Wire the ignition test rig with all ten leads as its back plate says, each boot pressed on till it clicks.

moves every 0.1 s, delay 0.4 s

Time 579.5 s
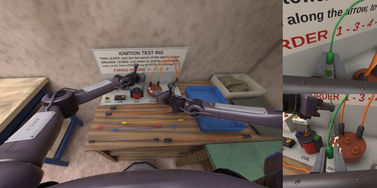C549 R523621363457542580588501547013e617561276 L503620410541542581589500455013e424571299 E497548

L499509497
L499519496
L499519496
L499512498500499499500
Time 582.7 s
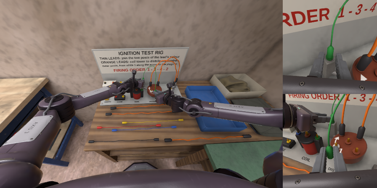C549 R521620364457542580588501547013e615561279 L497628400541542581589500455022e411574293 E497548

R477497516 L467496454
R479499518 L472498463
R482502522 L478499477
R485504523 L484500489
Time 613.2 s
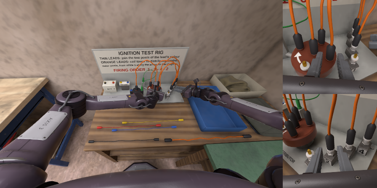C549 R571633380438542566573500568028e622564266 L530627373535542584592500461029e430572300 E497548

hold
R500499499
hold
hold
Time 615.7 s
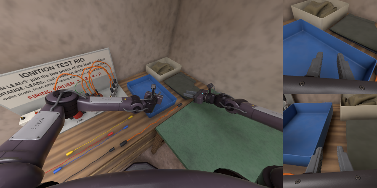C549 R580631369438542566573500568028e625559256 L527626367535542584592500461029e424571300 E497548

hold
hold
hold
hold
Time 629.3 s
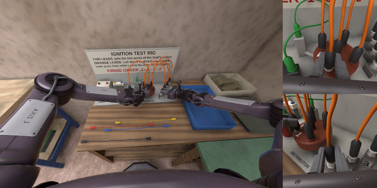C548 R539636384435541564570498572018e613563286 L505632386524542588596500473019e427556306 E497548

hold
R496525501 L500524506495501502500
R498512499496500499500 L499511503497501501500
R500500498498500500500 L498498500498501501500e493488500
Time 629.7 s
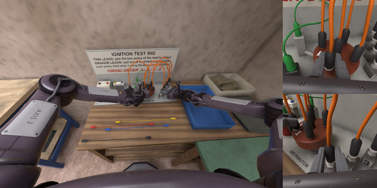C548 R540637386435541564569498572018e612564289 L505632387524541588596500473019e428557308 E497548

R500497497 L498495500499501501500
hold
L497495500
hold
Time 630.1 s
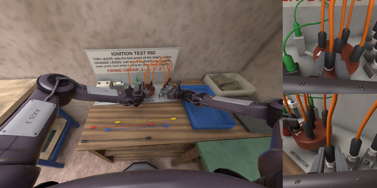C549 R539635382435541563569500572018e613562283 L505631383525542587596500473019e426554304 E497548

R500496498500500500510 L497495500501500500510
hold
hold
hold
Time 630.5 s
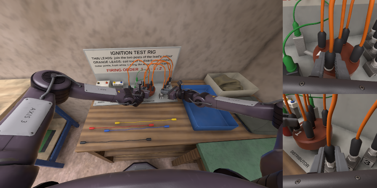C549 R539635380435542563569500572018e614561280 L505631382525543587596500472019e425552302 E497548

hold
R500499497
R500501498 L500500498
R503499496 L498499494
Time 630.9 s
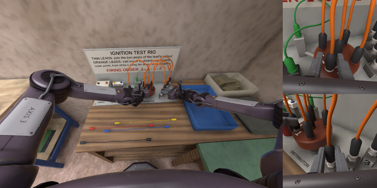C549 R540635380435542563569500572027e614561280 L504630382525542587596500472029e425552302 E497548

R508497490499500499500 L495497487
R516493481499498496500 L492493476498502503500
R522492474497496491500 L490492466494505507500
R521493471495494486500 L486493462490509512500
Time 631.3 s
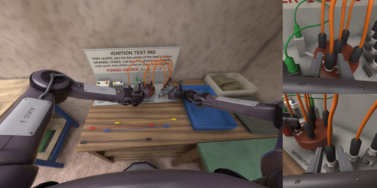C549 R540634379435542563569500572028e615561279 L504630381525542587596500472029e425552302 E497548

R515496470493492482493 L482497462487511516493
R505500470492491479500e503482495 L475502464486512517500
R497503469492491479500e498484504 L470506466485513518500e491487496
R492505469492491478500 L466508467485513518500e488478490
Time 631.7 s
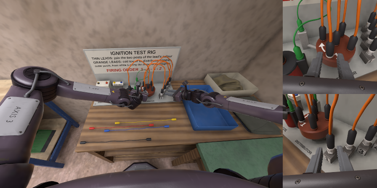C549 R549632370437553557565495576028e621555271 L500627368527552581593508464029e416546299 E497548

R492505469492490478500 L465508467485513518500
R492503468492490479500 L465507467485513518500
R492504468492491479500 L465508466485513518500
R492503469492491478500 L465507466485512518500
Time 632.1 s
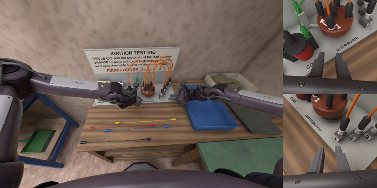C549 R550633356451576542551485585021e622548269 L488629353523575562580521444022e408536295 E497548

R492503469492491478500 L465507466485512518500e500492497
R493502469492491479500 L464506466485513518500e498497498
R493502469492491479500 L464506466485513519500e503497501
R493504470492491479500 L465507467485513519500e510494504
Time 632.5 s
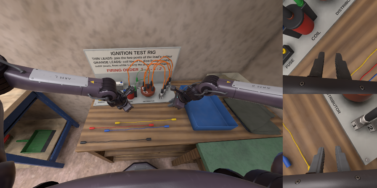C549 R547635343474593527532482593021e616542278 L474632339511591540561526425022e406529291 E497548

R494507471493491479500 L466509469485513518500e516496507
R496512474493491480500e451501534 L468514472486512518500
R496518476492492480500e448507532 L471519474486512517500
R496520479493492481500e441504528 L475520477487511516500
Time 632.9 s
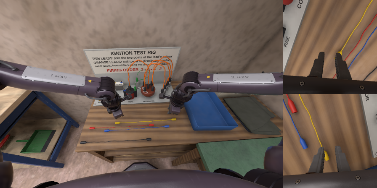C549 R544636330503599514514486598021e602534292 L459635324491598519537521410022e407527291 E497548

R497518482494493484500e442504521 L478519480489510514500
R498512486496495489500e458503512 L484513485492507510500
R499507491498497494500e474503506 L492507491495504506500
R500503496499499497500e488502503 L497502496
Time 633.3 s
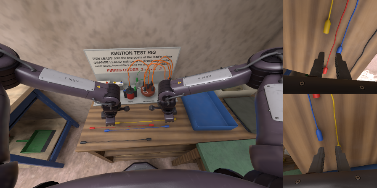C549 R543644319531595506497495600021e579535306 L446643313468595502516507402022e416528296 E497548

Re496501501 L500500498
R500500499
hold
hold
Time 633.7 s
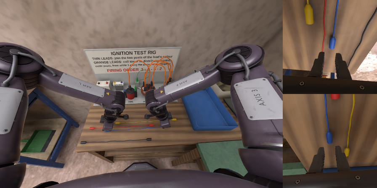C549 R542648315543590504492500600021e567536309 L441647309458591497508500400022e421532299 E497548

R500499499
R501499499
L501500499
hold
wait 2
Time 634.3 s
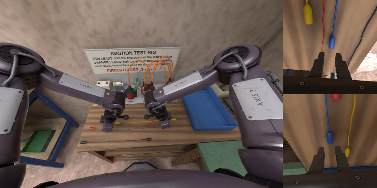C549 R542648315542590503492500600021e567536309 L441647309458591497508500400022e421532298 E497548

R501510500 L500509498
R502519500 L499519496
R501521500500500501500 L499522496
R501519499 L499519498
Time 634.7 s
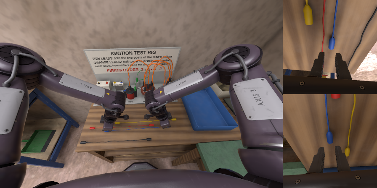C549 R542648315542590503492500600021e567536309 L442647309458591497508500400022e421532298 E497548

R500515499 L500515498
R500509499 L500510498
R500504499 L500504499
L500502499
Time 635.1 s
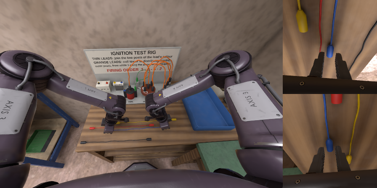C549 R543656316542591503492500600021e566542310 L441656308458591497508500400022e423538300 E497548

hold
R500501499500500500479 L500502499499499500478
hold
hold
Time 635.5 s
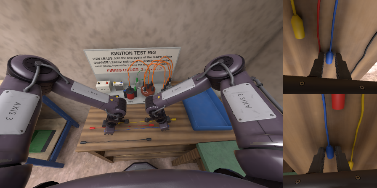C549 R543659316542591504492500600021e565544311 L441659308458591497508501400022e424540301 E497548

hold
hold
hold
hold
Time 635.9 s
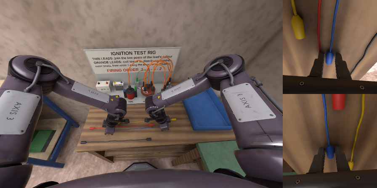C549 R543659316542591503492500600013e565544311 L441659308458591497509501400014e424540302 E497548

hold
R499498500500500504500 L500498499500500496500e486501496
R498495500499500510500 L501495499501500491500e468501490
R496491499498500517500e549495487 L504491499501500483500e446502479
R494487497498500522500e569504477 L507487498502500477500e432506466
R491486497499500525500e569509469 L510486498503500475500e432513457
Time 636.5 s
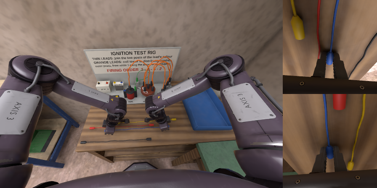C549 R543658316540592503492500600013e566543310 L441658308460591496509500400013e421540301 E497548

R489488498499501526500 L512488500502500474500e443518454
R488488500499501526500 L511488502502500474500e455514454
R487486502499502525500 L511487505503498475500
R484483506502506523500 L510483515505494478500
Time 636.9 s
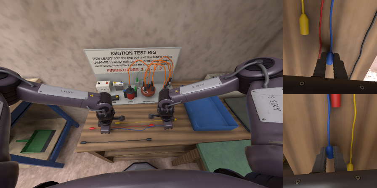C549 R540654315510600500492500600013e593543301 L444654307490599499509500400013e395543286 E497548

R482479511504511520500 L509478525507490481500
R480475516506515517500 L507474534509486483500
R478472520508519516500 L505472541510483485500
R477472522508521515500 L504471544509482486500
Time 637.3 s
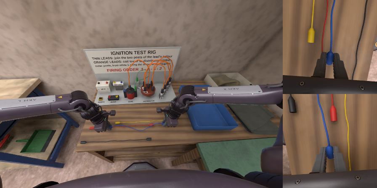C549 R534647317472596501497498600013e612546286 L449647311527596505513502401013e378547267 E497548

R478472522508520515500 L504470545509481486500
R478471522508520515500 L504470545510481486500
R479471521508520515500 L503471545510482487500e500500501
R477475521508520514500 L502475548509483487500e503501509
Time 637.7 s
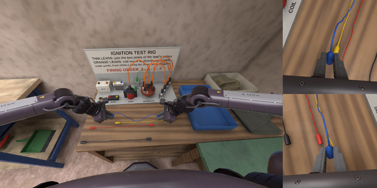C549 R524636326453585522526490596013e618548277 L452635329544585527538509408013e373549259 E497548

R475481521508519514500 L501480553509483487500e506504516
R473487522508518513500 L498487559509483488500
R472491523507517513500 L497491562509484489500
R471493523507517512500e473514531 L497493564509485489500
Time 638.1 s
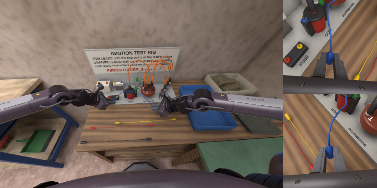C549 R514624336446570547556489582013e619550277 L453623351550570551564511424013e373550259 E497548

R472493522507516512500e471515530 L497493562508485489500
R474495522506513510500 L500495556507487490500
R478498522505510507500 L504499548505490493500
R482501523503506504500 L508502538503494497500
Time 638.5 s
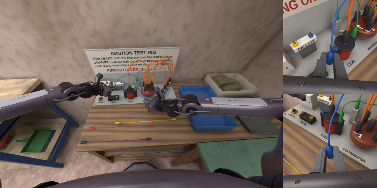C549 R501619346450553568578494562013e610556287 L451619378546553571582506443013e379554269 E497548

R485504522 L511503528
R490503515 L510503517
R495501508 L507502508500500500500
L503500502
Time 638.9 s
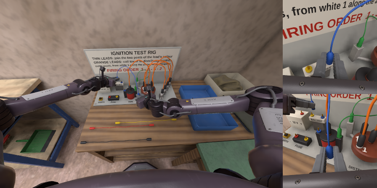C549 R491619357456543579587500549013e598562297 L452618400540543581590500456013e390560281 E497548

L501499499
R501500499
hold
L501501499
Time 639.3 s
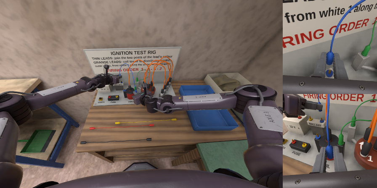C549 R488620361456542579587500549013e594563299 L455619406539542582590500456013e394562285 E497548

L501510497
L501518495
L500517496
L500513498e507505504
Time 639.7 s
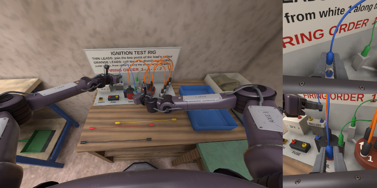C549 R488620362456543579587500549013e594563299 L455619406539542582590500456013e395562286 E497548

L501511499
L501512500499500500500
L501519501498500501500
L501526502497500502500
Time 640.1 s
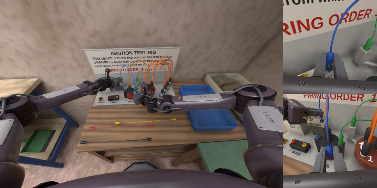C549 R488620362456543579587500549013e595563299 L455627405540542581590500456013e396565286 E497548

L501519503
L500517502
L500508501498500501500
L499498500499500501500
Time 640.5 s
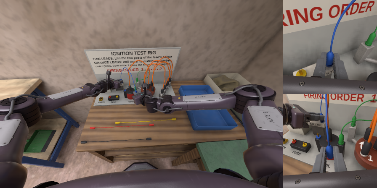C549 R488620363456542579587500549013e594563301 L456630406540542581590500456013e398568289 E497548

R500499500 L500496499
L500496500500499500500
hold
hold
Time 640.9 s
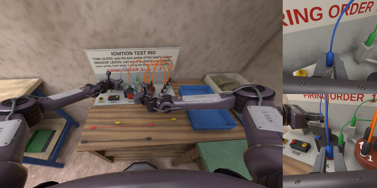C549 R488621363456543579587500549013e594563300 L455630405540542581590500456013e397567287 E497548

hold
L500496500501500500510
L500496500501500500509
hold
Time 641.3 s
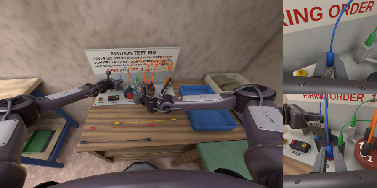C549 R488620362456543579587500549013e594563299 L455630404540543581590500456013e397567286 E497548

hold
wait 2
L500500497
L498498493
R499499500 L493496485
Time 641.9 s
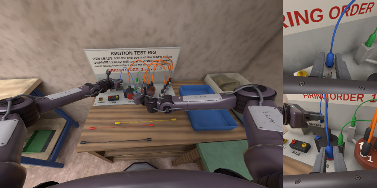C549 R488620362456543579587500549013e594563299 L455629405540542582590500456022e397566286 E497548

R495498502 L485493473
R489498505 L478493462
R482497509 L471494454
R477496512 L467495450
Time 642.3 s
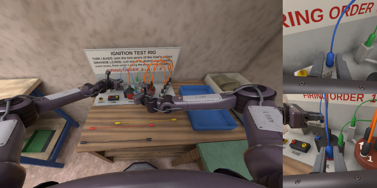C549 R488620362456543579587500549013e594563299 L454629403540542582590500456022e394566284 E497548

R475496514 L466495448
R476496515 L467496449
R478497517 L470496456
R480499520 L474497465
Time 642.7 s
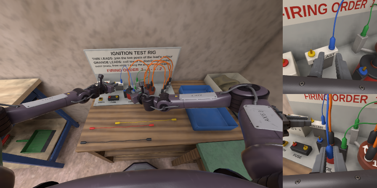C549 R482619365456542579587500549013e588564303 L444626386539542582590500457022e379562268 E497548

R483502523 L481499479
R486504522 L487500492
R491503516 L492499498
R496502509 L496499499
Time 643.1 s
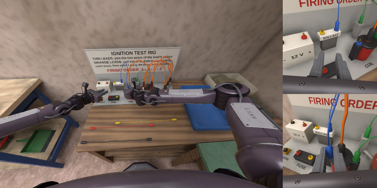C549 R471618373456542579587500549013e577567307 L430624366539542582590500457022e371558248 E497548

hold
hold
hold
R501499500
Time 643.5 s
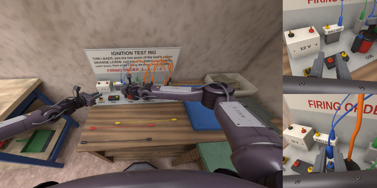C549 R465620382456543579587500549013e570568308 L424625362540542582590500456022e370557244 E497548

L500499499
hold
hold
R501510496
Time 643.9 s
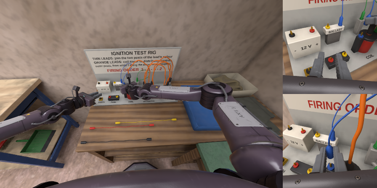C549 R465620382456542579587500549013e570568308 L424624362540542582590500456022e370557244 E497548

R501520494501501501500
R500518495
R500513497
R501512499499500500500
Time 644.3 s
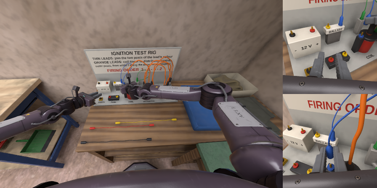C549 R465621383456542579587500549013e570569308 L424624362540542582590500456022e370557244 E497548

R501513500
R500518499498500499500
R499522500497499498500
R499522500
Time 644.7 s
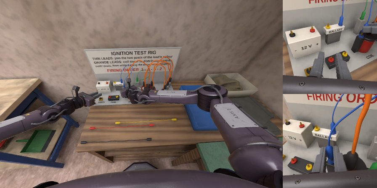C549 R465629381456542580588500548013e568572308 L423624362540542582590500456022e370557244 E497548

R500517500
R501508499497499498500
R501499498499499499500
R501496497
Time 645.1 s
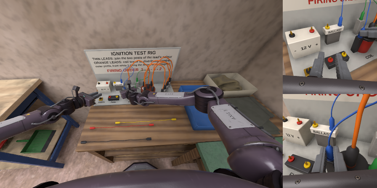C549 R464632383456541580588501548013e565574309 L423624363540542582590501456022e369557246 E497548

hold
hold
hold
R501496497500500501510
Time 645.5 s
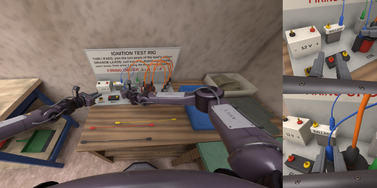C549 R465631381456542580588500548013e568572307 L423625362540542581590500456022e370557244 E497548

R501496497500500501509
hold
hold
hold
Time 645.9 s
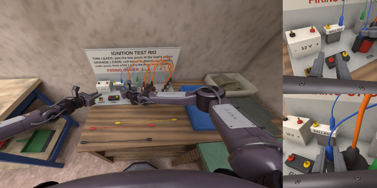C549 R465631381456542579588500548013e568572307 L424624361540542582590500456022e370557243 E497548

hold
hold
R503499495e501497501 L501500500
R507496488500500499500 Le501498506
R513493477498498496500
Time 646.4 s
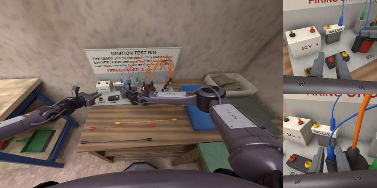C549 R465630381456542579587501548022e568572308 L424624362540542582590500456022e370557244 E497548

R519492468496495493500 L502498498
R525494465493492487500 L505500495498502503500
R529497466491489483500 L508502492495504507500
R535501471490488481500 L514505487492507512500
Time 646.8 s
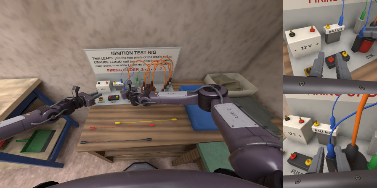C549 R467629377456543579587499549022e572569307 L424624362540542582590500456022e370556244 E497548

R540505476489489481500 L519508482489510516500
R543507478489489481500 L521508479488511519500
R545508479489489481500 L521508478487512520500
R546508479489489481500 L520508478486512520500
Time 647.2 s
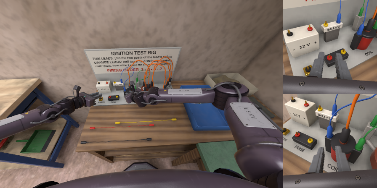C549 R478628363457560567578488561022e585563305 L426626359540549577588504452022e370555245 E497548

R545507479489489481500e508481497 L519508477486511520500
R546507479490488481500e507482497 L519508477486511520500
R546507479490488481500 L519508477487512520500
R547507478489489481500 L518507477487512520500e526486545
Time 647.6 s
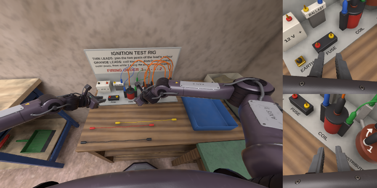C549 R497631354467580550562478576022e592556302 L435629351534573559575517436022e371552252 E497548

R546504479489489481500 L518505478486511520500
R546506479489489481500 L517507477486511520500
R546507480490489481500e494481502 L517507477487512519500
R543509481490489481500e488476505 L516509479487511519500
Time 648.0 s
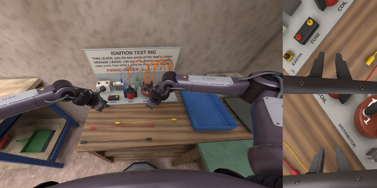C549 R516633345485593532540476588022e595548300 L443632341518591538555522420022e379546269 E497548

R539512482490489482500e481478508 L514513480487511519500e558487540
R536517484490490482500e477485510 L512517482487511519500e563484535
R534519486491490483500e477498511 L510519484488511518500e567491529
R529517488492491485500 L510518486489509516500e563498521
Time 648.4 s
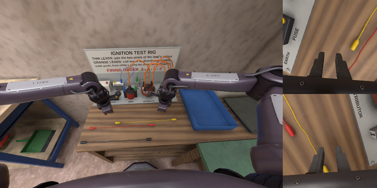C549 R536637336508598517518482597022e593541300 L450636331494598517533518407022e397542288 E497548

R523514489494492488500 L508514488492508513500e553501513
R514509493496495492500 L505508492495505508500e537502507
R505504496498498496500 L502503496498502503500e520500503
L499501497499501501500
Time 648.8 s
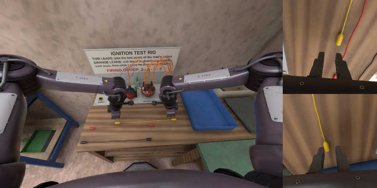C549 R552645329532595506499494600022e585539304 L455644324468595501514506401022e425537301 E497548

hold
R499499499
hold
R500500499 L500501499
